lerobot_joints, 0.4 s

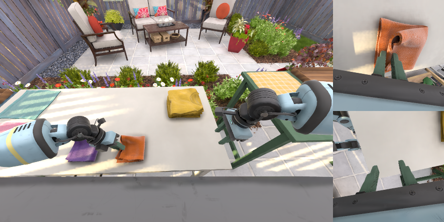R joints 122 61 -116 128 -91 63 -25, 377 -228 919, 1 21 -98, 100 0 1, 45. L joints 72 66 -79 120 -100 56 49, 366 224 817, 0 -42 -91, -1 -91 42, 14. Torso joints 453. Base. Head 0 52. Camera 162 0 1361, 62 0 -78, 0 -100 0
{"right_j1.pos": 121.9, "right_j2.pos": 60.9, "right_j3.pos": -116.2, "right_j4.pos": 128.0, "right_j5.pos": -91.2, "right_j6.pos": 62.6, "right_j7.pos": -25.4, "right_grip.pos": 41, "left_j1.pos": 71.9, "left_j2.pos": 65.5, "left_j3.pos": -79.4, "left_j4.pos": 120.0, "left_j5.pos": -100.0, "left_j6.pos": 56.4, "left_j7.pos": 48.6, "left_grip.pos": 12, "t1.pos": 452.7, "forward.pos": 0.0, "left.pos": 0.0, "turn_left.pos": 0.0, "pan.pos": -0.1, "tilt.pos": 51.5}

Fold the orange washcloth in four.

{"right_j1.pos": 121.9, "right_j2.pos": 60.9, "right_j3.pos": -116.2, "right_j4.pos": 128.0, "right_j5.pos": -91.2, "right_j6.pos": 62.6, "right_j7.pos": -25.4, "right_grip.pos": 41, "left_j1.pos": 71.8, "left_j2.pos": 66.9, "left_j3.pos": -79.0, "left_j4.pos": 119.9, "left_j5.pos": -98.4, "left_j6.pos": 56.1, "left_j7.pos": 46.6, "left_grip.pos": 35, "t1.pos": 452.7, "forward.pos": 0.0, "left.pos": 0.0, "turn_left.pos": 0.0, "pan.pos": 0.1, "tilt.pos": 51.5}
